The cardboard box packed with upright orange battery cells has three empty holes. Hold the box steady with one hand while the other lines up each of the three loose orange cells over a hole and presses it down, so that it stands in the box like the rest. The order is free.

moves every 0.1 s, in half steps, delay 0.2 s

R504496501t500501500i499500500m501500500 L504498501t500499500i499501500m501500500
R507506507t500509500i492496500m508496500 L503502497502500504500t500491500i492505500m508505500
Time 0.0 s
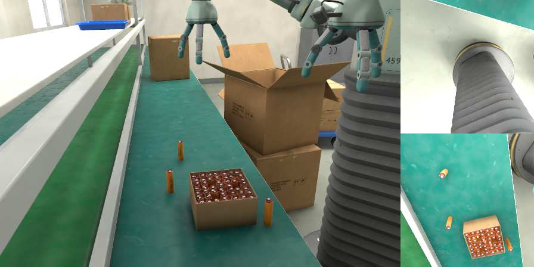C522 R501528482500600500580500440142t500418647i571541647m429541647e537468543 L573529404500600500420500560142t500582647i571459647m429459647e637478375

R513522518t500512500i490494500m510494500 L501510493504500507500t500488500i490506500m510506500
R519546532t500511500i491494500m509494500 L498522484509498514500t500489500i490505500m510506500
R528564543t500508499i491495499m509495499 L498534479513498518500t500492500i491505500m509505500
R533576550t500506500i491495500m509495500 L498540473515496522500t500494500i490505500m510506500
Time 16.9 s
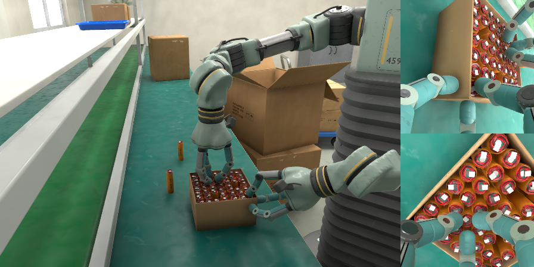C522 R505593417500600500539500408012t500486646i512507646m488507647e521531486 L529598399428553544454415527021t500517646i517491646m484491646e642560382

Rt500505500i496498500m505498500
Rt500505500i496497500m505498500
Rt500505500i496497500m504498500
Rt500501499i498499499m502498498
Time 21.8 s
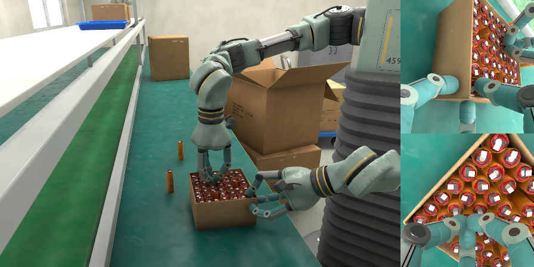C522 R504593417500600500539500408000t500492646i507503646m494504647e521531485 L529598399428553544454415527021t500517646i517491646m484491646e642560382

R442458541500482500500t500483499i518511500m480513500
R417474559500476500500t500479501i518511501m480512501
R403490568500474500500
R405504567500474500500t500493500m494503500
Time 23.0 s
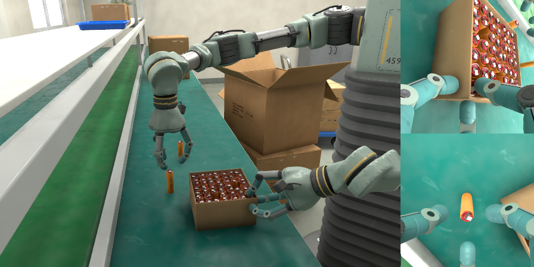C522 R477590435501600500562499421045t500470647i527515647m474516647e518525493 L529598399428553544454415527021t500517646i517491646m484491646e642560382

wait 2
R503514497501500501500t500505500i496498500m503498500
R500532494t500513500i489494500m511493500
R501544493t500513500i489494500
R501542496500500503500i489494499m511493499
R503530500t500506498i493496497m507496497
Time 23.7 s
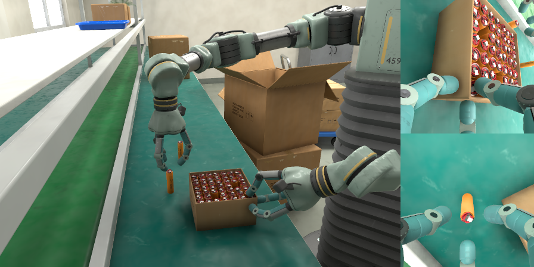C522 R477592435500600500562500421037t500475647i523513647m477514647e518526492 L529598399428553544454415528021t500517646i517491646m484491646e642560382

R503518500t500504500i497498500m503498500
Rt500505498i495497498m505497498
Rt500509496i489493495m511494495
Rt500513493i483490490m517490490
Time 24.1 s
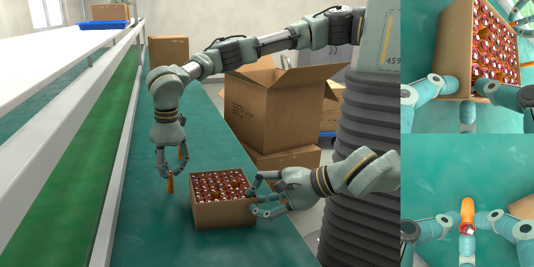C522 R477598434499600500562501421016t500484647i514508646m487508646e519529491 L529598399428553544454415527021t500517646i517491646m484491646e642560382

Rt500511495i486492492m514492492
Rt500509496i488493493m512493493
Rt500508496i489494494m511494494
R503498503i489495494m510494494
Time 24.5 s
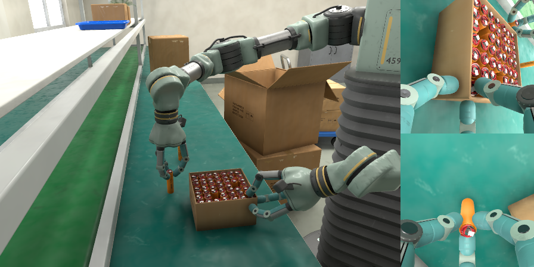C522 R477599434499600500562501421013t500486646i513507646m488507646e519530490 L529598399428553544454415527021t500517646i517491646m484491646e642560382

Rt500507496i490495494m510495494
Rm509495495
Rm510495495
R503488500t500510496i487493493m513493493
R503468500t500511495i485492492m515492492
R510440493500496500500i485492491m515492491
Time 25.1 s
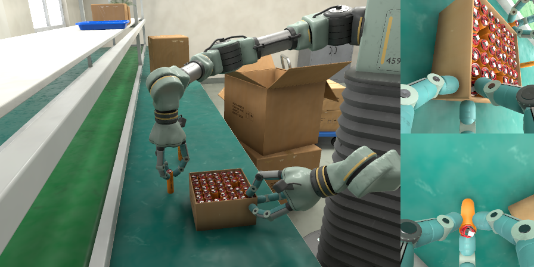C522 R477599434499600500562501421013t500486646i513507646m488507646e519530490 L529598399428553544454415527021t500517646i517491646m484491646e642560382

R522416482500492500500
R537408466500486500500t500510495i485493492m513492492
R552416450499484499500
R566434436500482497500
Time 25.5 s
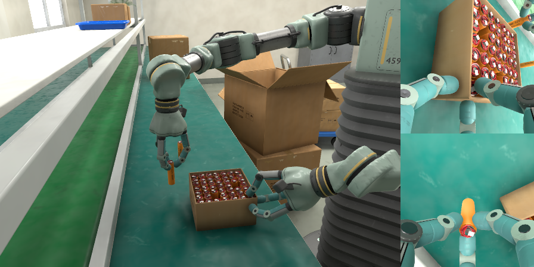C522 R478589432499600500564501423013t500486646i513507646m488507646e518526491 L529598399428553544454415527021t500517646i517491646m484491646e642560382

R575452425501482499500i486493493m513493493
R578466420501482499500t500509496
R579476418500482500500
R578486422499482499500i486494493
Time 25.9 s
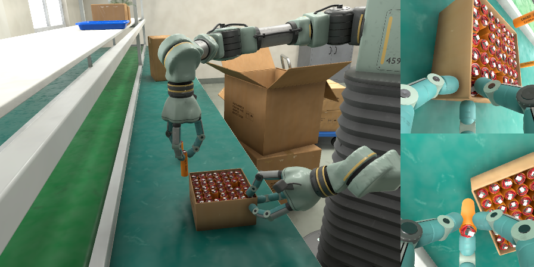C522 R489579421500600500572500430013t500486646i513507646m488507646e518520487 L529598399428553544454415527021t500517646i517491646m484491646e642560382

R573496428499484499500i487494493m512494493
R560504441499486499500
R545512455t500508496i488495494m511494494
R530512471
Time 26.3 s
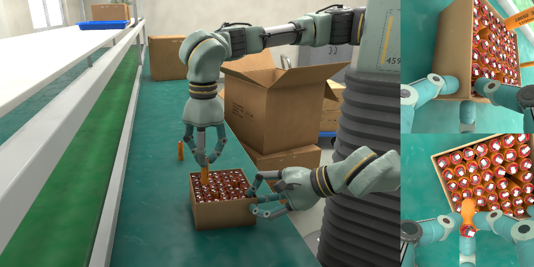C522 R502577408500600500578500438013t500486646i513508646m488507646e520519477 L529598399428553544455415527021t500517646i517491646m484491646e642560382

R517506485500498500500
hold
hold
hold
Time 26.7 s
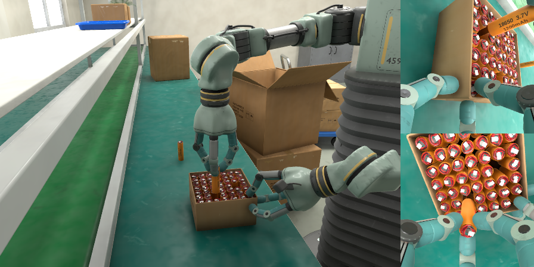C522 R506579403501600500580499440013t500486646i513508646m488507646e522520472 L529598399428553544454415527021t500517646i517491646m484491646e642560382

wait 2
R503500500
R503502500
R503506500
R503508500
R503510500
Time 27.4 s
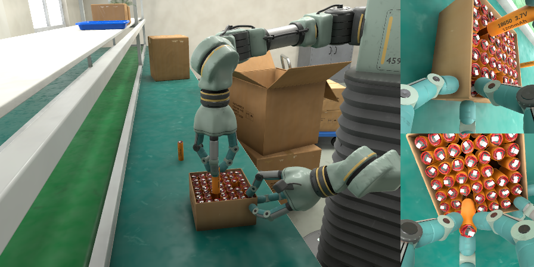C522 R506579403501600500580499440013t500486646i513508646m488507646e523520472 L529598399428553544454415527021t500517646i517491646m484491646e642560382

R503510500
R501510501
R501510501
R501510501
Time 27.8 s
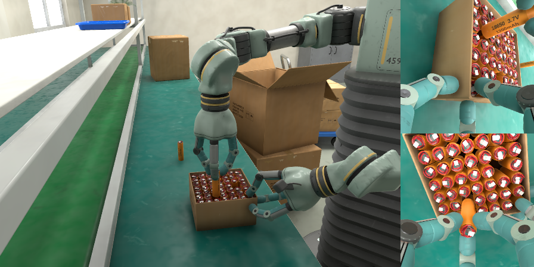C522 R506581402501600500580499440013t500486646i513508646m488507646e523522471 L529598399428553544454415527021t500517646i517491646m484491646e642560382

R504510501
R504510501
R504510501
R503510500
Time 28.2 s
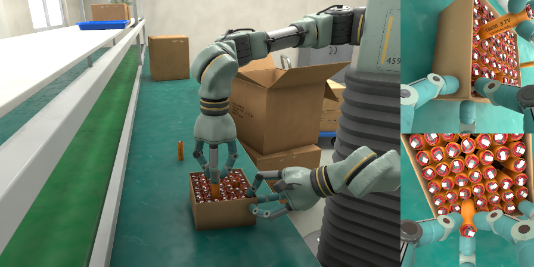C522 R506584402501600500580499440013t500486646i513508646m488507646e523523471 L529598399428553544454415527021t500517646i517491646m484491646e642560382

R501510501
R501510501e507520490
R501510501e507518493
R504510501
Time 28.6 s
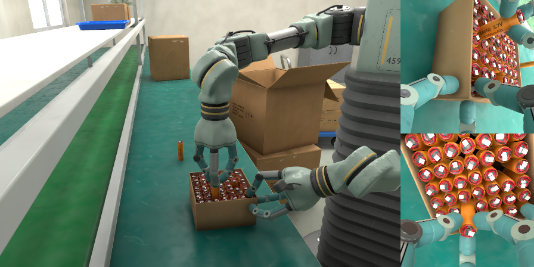C522 R506586402501600500580499440013t500486646i513508646m488507646e523524471 L529598399428553544454415527021t500517646i517491646m484491646e642560382

R504510501
R504510501 Li495502498
R503510500
R503510500
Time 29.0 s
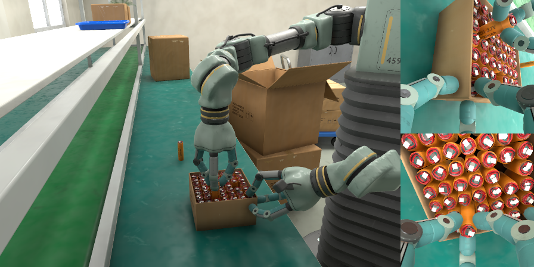C522 R506588403501600500580499440013t500486646i513508646m488507646e524527471 L529598399428553544454415527021t500517646i517491646m484491646e642560382

R503510500
R503510500t500507497i487495493
R501510501
hold
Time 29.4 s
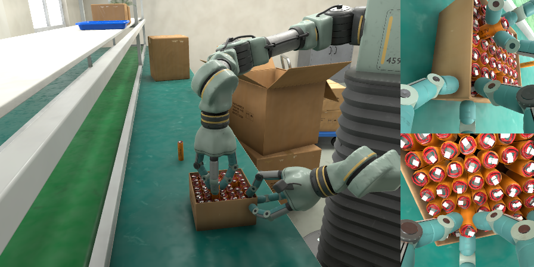C522 R506591402501600500580499440013t500486646i513508646m488507646e524528471 L529598399428553544454415527021t500517646i517491646m484491647e642560382

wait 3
R504498501t500504498i494498497m506497497
Rt500501500i499500500m501500500
Rt500498500i501501500m499501500
Rt500497500i502501500m498501500
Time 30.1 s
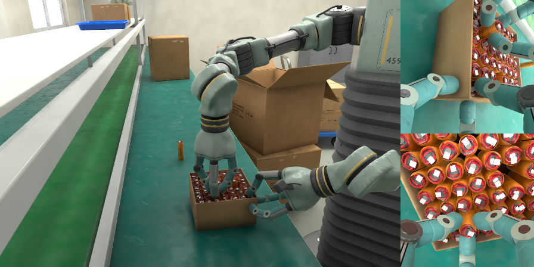C522 R506593402501600500580499440013t500486646i513508646m487507646e524529471 L529598399428553544455415527021t500517646i517491646m484491647e642560382

R501496501t500496500i503502500m497502500
hold
Rt500497500m497501500
Rt500498500i502501500m498501500
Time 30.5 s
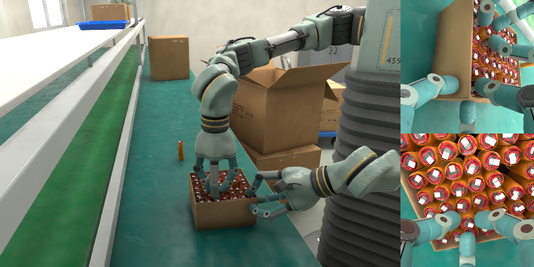C522 R506593402501600500580499440019t500483646i515509646m485509646e524529471 L529598399428553544455415527021t500517646i517491646m484491647e642560382

Rt500498500
hold
hold
Rm499500500
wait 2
R504496501t500504500i497498500m503498500
Rt500505500i496497500m504498500
R506496500t500505500m504498500
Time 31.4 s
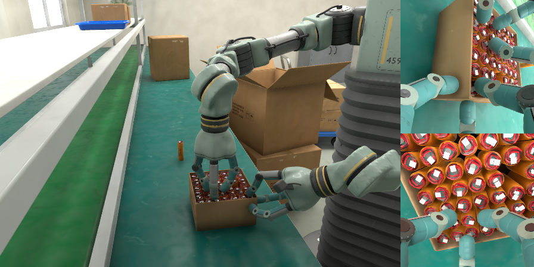C522 R506593402501600500580499440026t500479647i518511646m482510646e524529471 L529598399428553544455415527021t500517646i517491646m484491646e642560382

Rt500505500i496497500m504498500
R506498500t500505500i496498500m504498500
Rt500505500i496498500m504498500
R504500501t500505500i496498500m504498500
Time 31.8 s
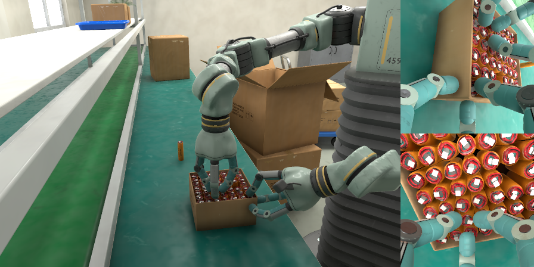C522 R507593402501600500580499440015t500486647i513508647m486508647e524529471 L529598399428553544455415527021t500517646i517491646m484491646e642560382

R501502501t500505500i496497500m504498500
R501502501t500505500i496497500m504498500
Rt500505500i495497500m504497500
Rt500502500i495497500m504497500
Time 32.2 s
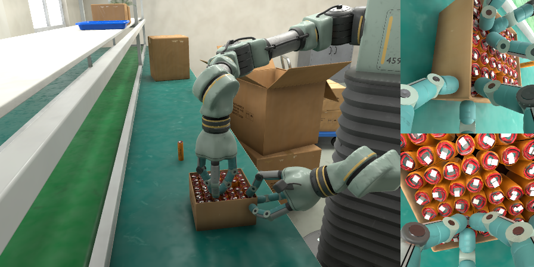C522 R507593402501600500580499440004t500492647i509505647m491506647e524529471 L529598399428553544455415527021t500517646i517491646m484491646e642560382

Ri499499499
Rt500507496i492495495m508496495
hold
Rt500509496i491495495m508495495
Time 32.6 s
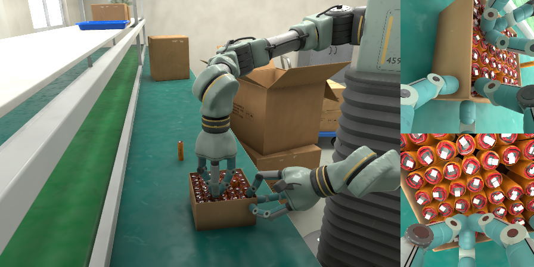C522 R507593402501600500580499440000t500492648i507504648m493504648e524529471 L529598399427553544455415528021t500517646i517491646m484491646e642560382

hold
hold
hold
Rt500509495i490494494m509494494
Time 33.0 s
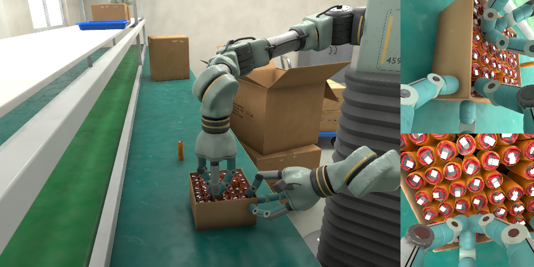C522 R507593402501600500580499440000t500494647i506504647m494504647e524530471 L529598399427553544455415527021t500517646i517491646m484491646e642560382

Rt500510495i489493494m510494494
Ri488493493m511493493
Rt500511494i487492492m512492492
Rt500512493i486491491m513492491
Rt500513493i485491490m514491491
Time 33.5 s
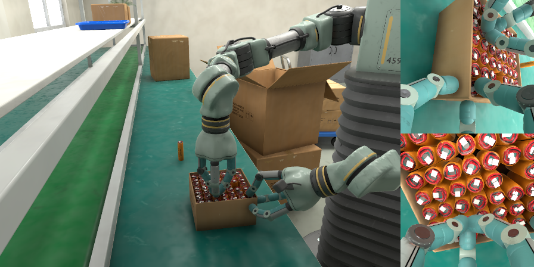C522 R507593402501600500580499440000t500494647i506504647m494504647e525530471 L529598399427553544455415527021t500517646i517491646m484491646e642560382

Ri484490490m515491490
Rt500513492i484490489
R503484503t500505496i493495494m507495494
R502468510t500488499i508504499m492504499
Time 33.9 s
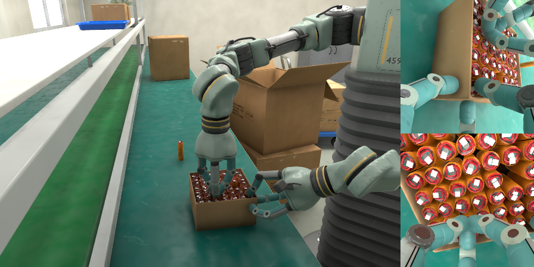C522 R507593402501600500580499440000t500494647i506504647m494504646e525530471 L529598399427553544455415527021t500517646i517491646m484491646e642560382

R491454536t500482500i519510500m481510500
R482454566t500479500i519511501m481511501
R472468594t500484500
R468484610t500492500
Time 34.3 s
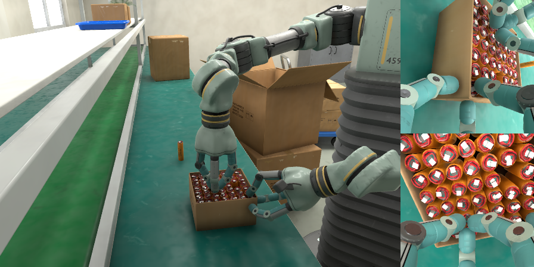C522 R506589404500600500580500441012t500485646i511507645m488507645e523527473 L529598399428553544455415527021t500517646i517491646m484491647e642560382

R466494619
R464498620
R464498620
R464500620
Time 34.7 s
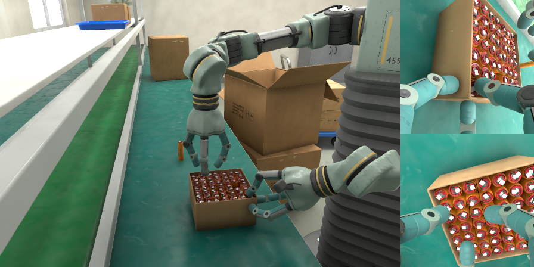C522 R501586421500600500580500440043t500470646i525515647m474515646e519525490 L529598399427553544454415528021t500517646i517491646m484491647e642560382

R464500620
R464500620501500501500
R466500619
R464502620
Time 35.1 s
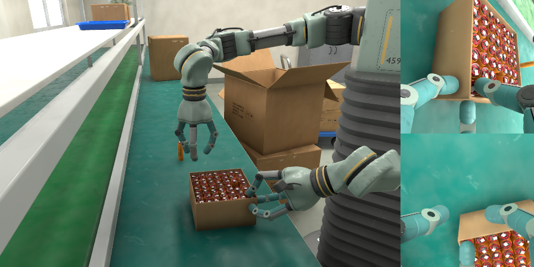C522 R494586442500600500580499440044t500470646i526515647m474515646e518524509 L529598399428553544455415528021t500517646i517491646m484491647e642560382

R466502619
R466506619
R470508609
R472510597
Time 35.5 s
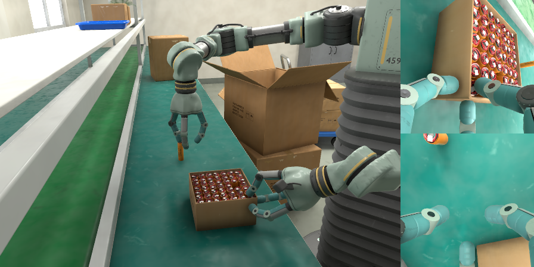C522 R488587463500600500580500440044t500470646i526515647m474515646e520521526 L529598399427553544454415527021t500517646i517491646m484491647e642560382

R478508576
R483506556
R493502531
hold
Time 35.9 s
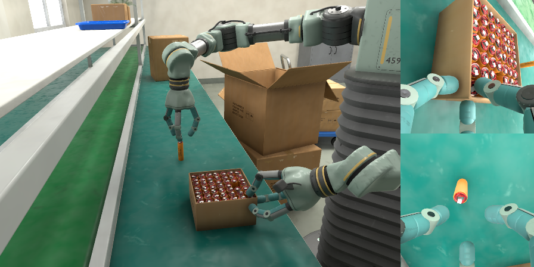C522 R482589480500600500580500441044t500470646i526515647m474515646e523519537 L529598399427553544454415528021t500517646i517491646m484491647e642560382

hold
hold
hold
hold
hold
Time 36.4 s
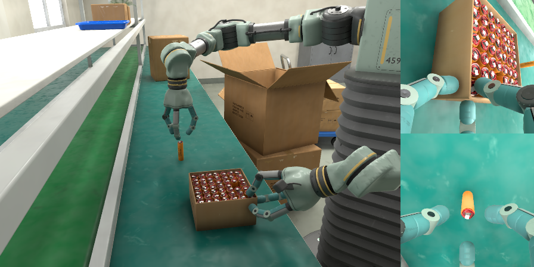C522 R481589484500600500580500440044t500470646i526515647m474515646e524518539 L529598399427553544454415527021t500517646i517491646m484491647e642560382

R503516500t500507500i493496500m506497500
R503532500t500512500i489494500m510494500
R504546501t500512500i489494500m510494500
R504544501t500510500i493496500m510494500
R504532498t500504498i494496497m506497497
R504520498t500503500i497498500m502499500
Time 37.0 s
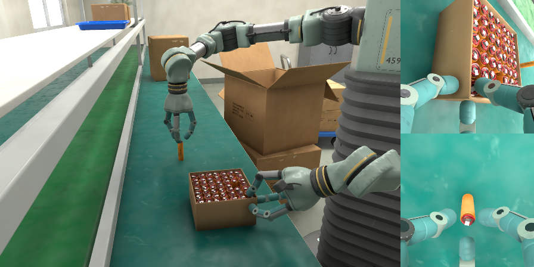C522 R481594484500600500580500440025t500480647i517510647m482511647e524520538 L529598399427553544454415527021t500517646i517491646m484491647e642560382

Rt500503499i495497498m504498498
Rt500509496i489494495m510494495
Rt500514492i483490489m518490489
Rt500514493m517490490
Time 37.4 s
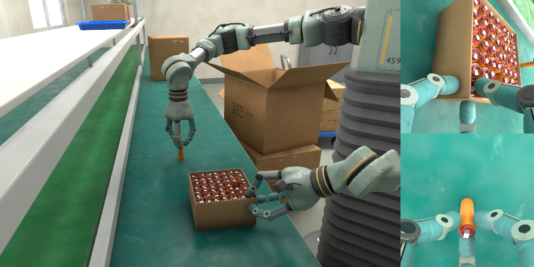C522 R481599484500600500580500440015t500485646i513508646m486508646e524521538 L529598399427553544454415527021t500517646i517491646m484491647e642560382

Rt500512494i484491490
R501496501t500513494
hold
hold
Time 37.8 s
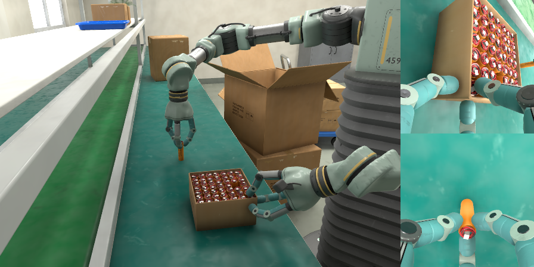C522 R481599484500600500580500440012t500486645i512507646m487507645e524521538 L529598399427553544454415527021t500517646i517491646m484491647e642560382

R503470500
R505444494500502500500t500512494i485491491m515491491
R516412474500504500500t500511494
R531400449500508500500i486492492m514491492
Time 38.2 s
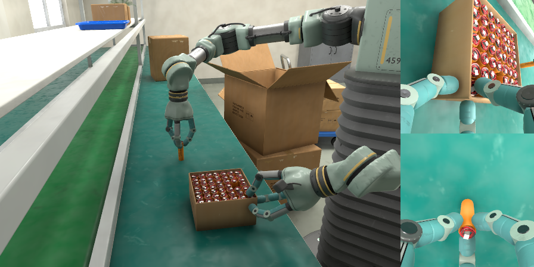C522 R481599484500600500580500440012t500486646i512507646m487507645e524521538 L529598399427553544454415527021t500517646i517491646m484491647e642560382

R546406422500510500500
R556426402500512500500
R563450389500512500500
R568468383500512500500
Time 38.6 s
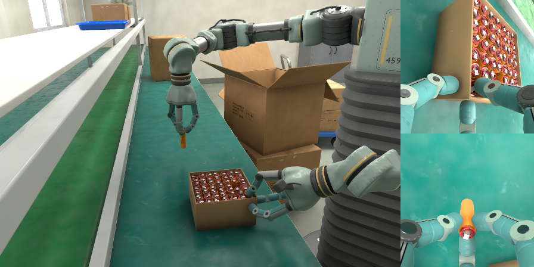C522 R485583477500600500578500437012t500486646i512507646m487507645e523518537 L529598399427553544454415528021t500517646i517491646m484491647e642560382

R568480380500512500500
R570490379500514500500
R571494377499514499500e485514393
R573496379499514499500
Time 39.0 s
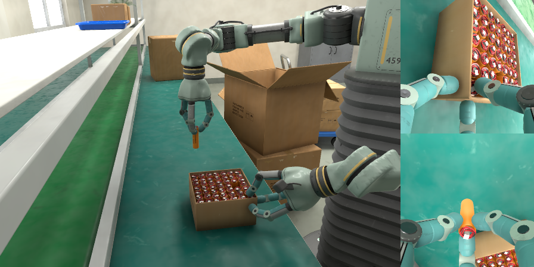C522 R496577457500600500573500432012t500486646i512507646m487507645e519519524 L529598399427553544454415527021t500517646i517491646m484491647e642560382

R570496379499512501500
R570498382500512500500
R564502390500512500500
R558506403499510499500
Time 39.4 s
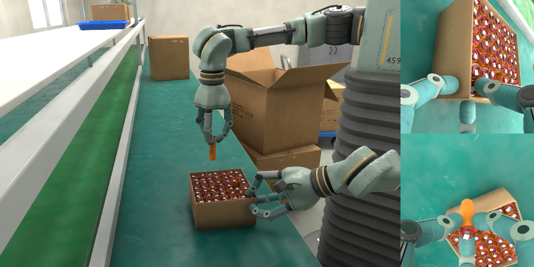C522 R508576436500600500567500426012t500486646i512507646m487507645e517522506 L529598399427553544454415527021t500517646i517491646m484491647e642560382

R544510426499508501500
R532512448
R519508471
hold
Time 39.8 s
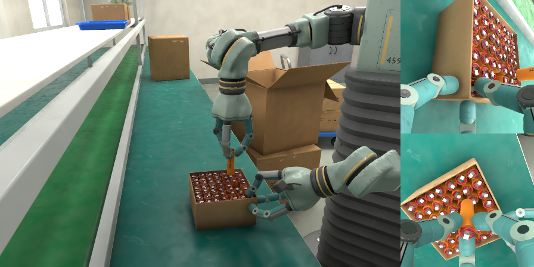C522 R518578418500600500562500422012t500486646i512507646m487507645e519524489 L529598399427553544455415527021t500517646i517491646m484491647e642560382

hold
hold
hold
hold
R501498499
